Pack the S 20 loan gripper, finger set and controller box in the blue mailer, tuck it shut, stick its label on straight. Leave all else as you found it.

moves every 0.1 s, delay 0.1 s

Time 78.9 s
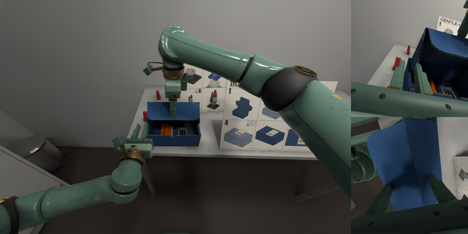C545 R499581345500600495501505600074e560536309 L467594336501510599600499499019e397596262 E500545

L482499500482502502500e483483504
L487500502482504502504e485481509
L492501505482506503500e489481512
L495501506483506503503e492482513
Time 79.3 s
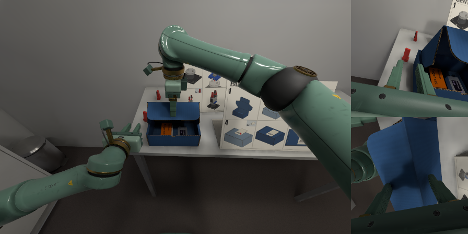C545 R499581345500600495501505600074e560536309 L460594336504536593600501496026e390589263 E500545

L497502507483507503500
L498502507483507503504
L498502506483507503500
L498502506483508503504
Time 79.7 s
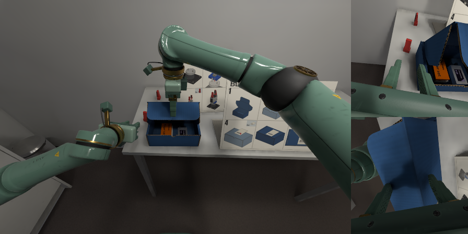C545 R499581345500600495501505600074e560536309 L458595339510559580599503485033e387581269 E500545

L497502506482508504500
L497501506483507504503
L498500505483507503500
L498501505484509503504
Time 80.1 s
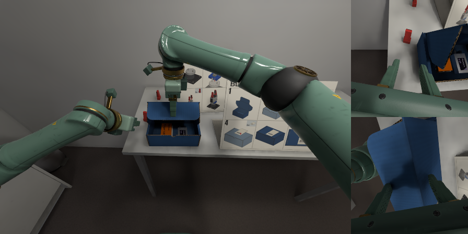C545 R499581345500600495501505600074e560536309 L457596342514577562596503474040e387574276 E500545

L499501505486511503500
L502501505490513502500
L505501504495516500500
L506501503499518499504
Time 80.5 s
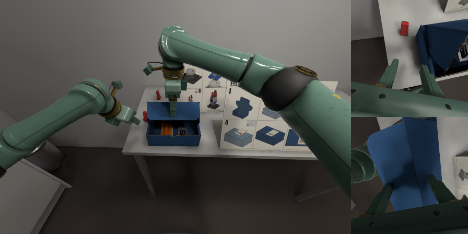C545 R499581345500600495501505600074e560536309 L457597344519589542591500458044e389569281 E500545

L507502503500518499500
L507501503501518499500
L507501502501518499500
L507502502501518499504
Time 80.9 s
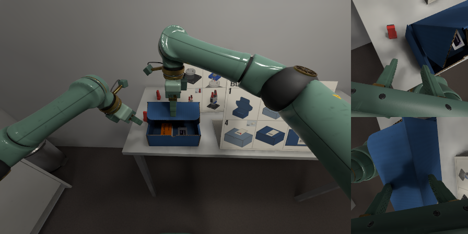C545 R499581345500600495501505600074e560536309 L459597345531589534576499435048e390570282 E500545

L507502502501519499500
L507502502502519499500
L507502502502518499500
L507502502501518499503
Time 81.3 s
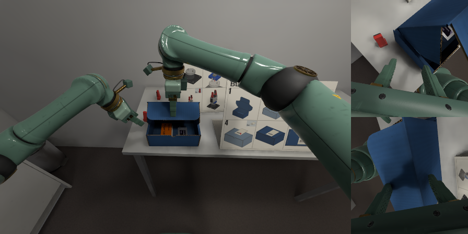C545 R499581345500600495501505600074e560536309 L462598346540588525555499417052e392572283 E500545

L506501502501518499500
L506501502501518499500
L506502501501518499500
L507502501501518499504
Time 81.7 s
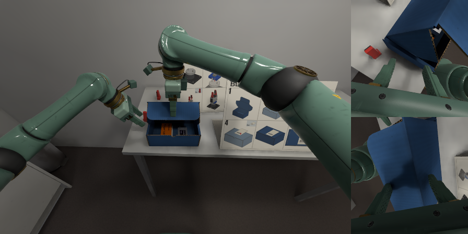C545 R499581345500600495501505600074e560536309 L465599347547587514530499405055e396572285 E500545

L506502502501518499500
L505501502501516499500
L504501501501512499500
L502500500500507499500
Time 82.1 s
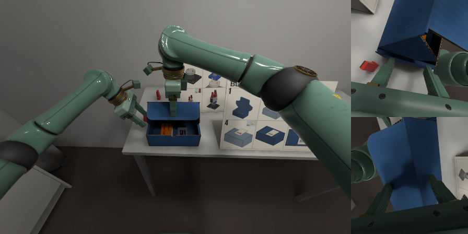C545 R499581345500600495501505600074e560536309 L468600348551586502504500400059e401572289 E500545

L501500499500503500500
hold
hold
hold
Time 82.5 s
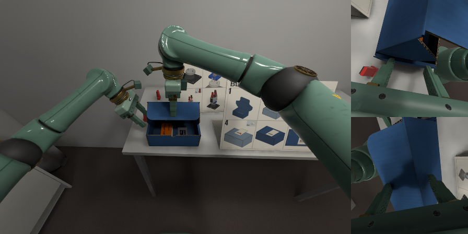C545 R499581345500600495501505600074e560536309 L468601348552586499498500400059e402572290 E500545

L502506503500499500500
L503513505500498500500e508510499
L503515504
L502513501
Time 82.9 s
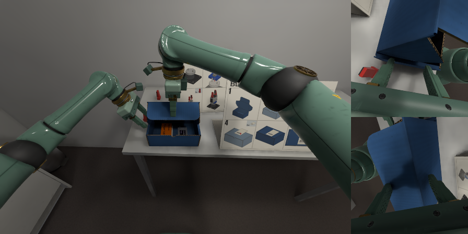C545 R499581345500600495501505600074e560536309 L469604350552586499499500400059e404574290 E500545

L500510500
L499508500
L499508500
hold
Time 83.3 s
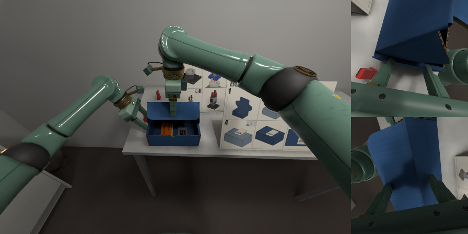C545 R499581345500600495501505600074e560536310 L469607350553585500499500400059e405576290 E500545

hold
R498505500500500500489
R497511500499500500500
R497514498
R498515498499500500500
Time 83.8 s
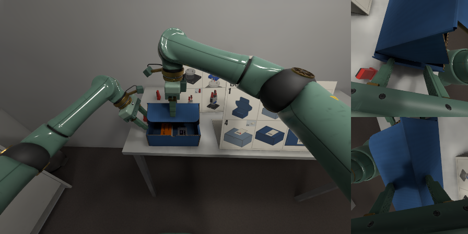C545 R498583345500600494501506600064e559537310 L469607350553585500499500400059e405576290 E500545

R499516499500500500500
R500516501503500500493
R500513503509500500500
R500511504514501500493 L500508500
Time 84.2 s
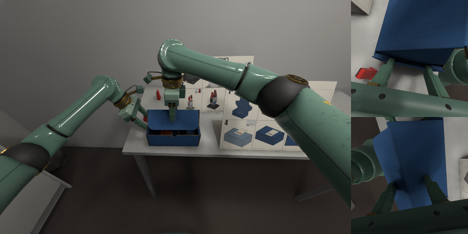C545 R498589344500600495501505600057e560541310 L469607350553585500500500400059e405576290 E500545

R500508505516501500500
R500508504516500500494e512511499
R500509503516500499495e512512498
R501510500515500499497
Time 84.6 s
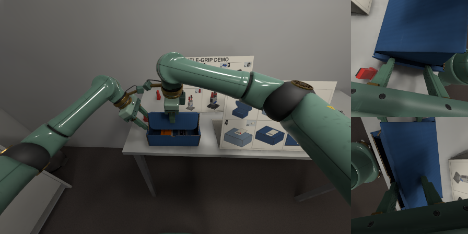C545 R498592345500599517501483599046e565545310 L469607350553585500500500400059e405576290 E500545

R500511499514500500500
R500513497512500500500
R500513497508500500500
R500513496504500500500
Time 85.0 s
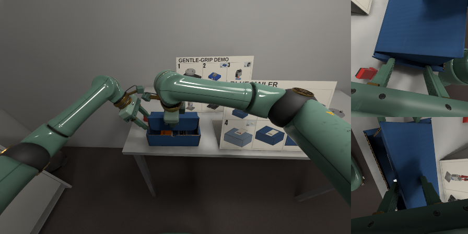C545 R498596343500593537501463593044e569549309 L469607350553585500500500400059e405576290 E500545

R500512495499500500500
R500511495494500500507
R500510493489500500500
R500508492486500500510
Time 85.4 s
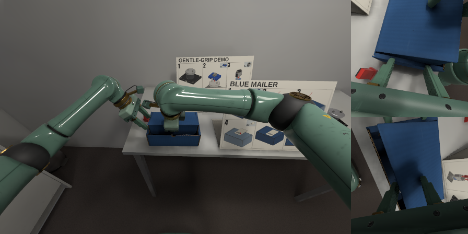C545 R498600341500593538501462593051e569551309 L469607350553585500500500400059e405576290 E500545

R500508491483500501500
R500507491483500501507
R500506490484501500500
R500506491486501500500
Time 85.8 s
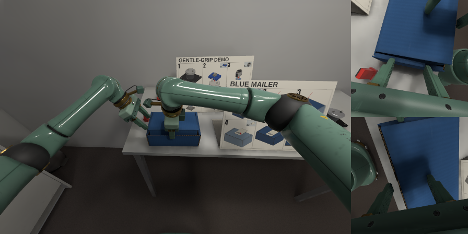C545 R498603337500599517501483599069e568551308 L469607350553585499499500400059e405576290 E500545

R500505494488500500500
R500505496489500500500
R500505498491500500500
R500506500494500500500
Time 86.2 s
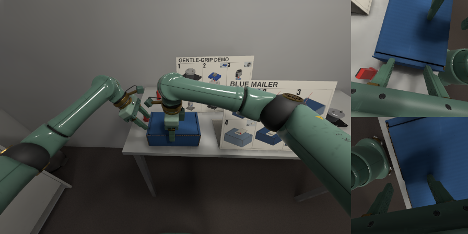C545 R498605334500600499501501600069e565552309 L469607350553585499499500400059e405576290 E500545

R500506500
R500506500
R501506500499500500500
hold
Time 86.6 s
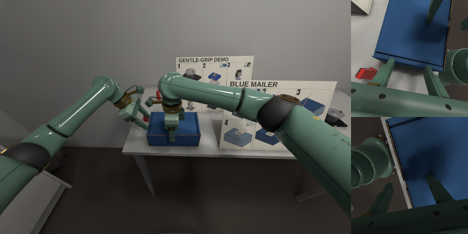C545 R498606334500600494501506600068e564552309 L469607350553585500500500400059e405576290 E500545

hold
R500498500498500500503 L498500500
R501487500498500500507 L496490500
R504471500500501500500 L495475500
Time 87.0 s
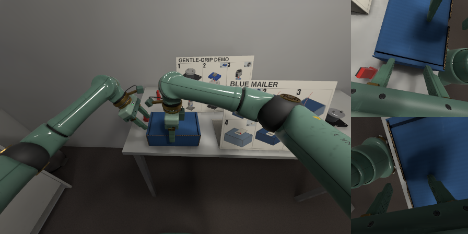C545 R498605334500600494501506600076e565552308 L469606350552585499499499400059e405576290 E500545

R509460498502503499495 L494465498
R519457497505507498500 L495469498
R529460497508510497494 L496480499
R535462497510512496500 L499490500
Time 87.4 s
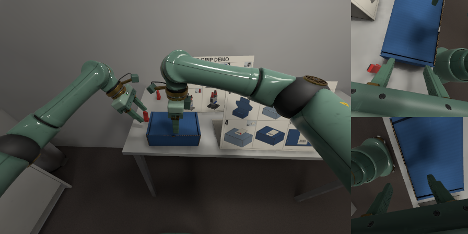C545 R504589333501600499508501600064e570541309 L467594350552586500500500400059e402569292 E500545

R537463497510512496497e530468492
R539465497509511496500e532473489
R542469499509511496500e533474486 L500500499
R545472500508510497500
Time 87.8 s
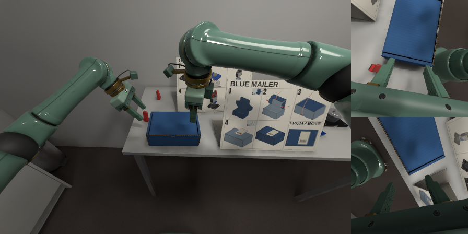C545 R520574332507599513524485596061e583528305 L466592350552586500500500400059e401568292 E500545

R547476500507509497500
R549479501507508497500
R550481502507508497500
R550483502506508497500
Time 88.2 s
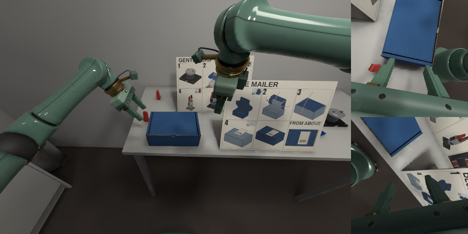C545 R540564333513596523536474590061e599519297 L466592350552586500500500400059e401568292 E500545

R551483502506507497500
R551482502506507497500
R551483502506508497500e528503475
R551483503506508497500
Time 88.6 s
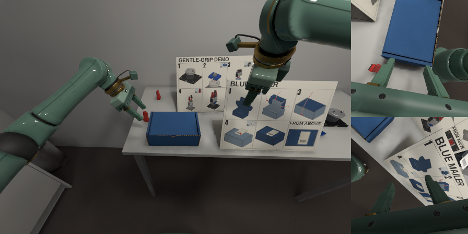C545 R561556334519594530544465583061e613517286 L466592350552586500500500400059e401568292 E500545

R550483503506507497500
R548483502506507497500
R544485501505507498500
R533488501504505498500
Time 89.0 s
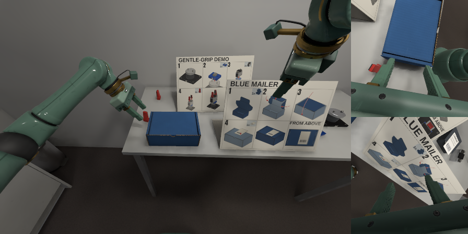C545 R582549335525590535551456574061e623519275 L466592350552586500500500400059e401568292 E500545

R522492501503503498500
R511496500
hold
hold
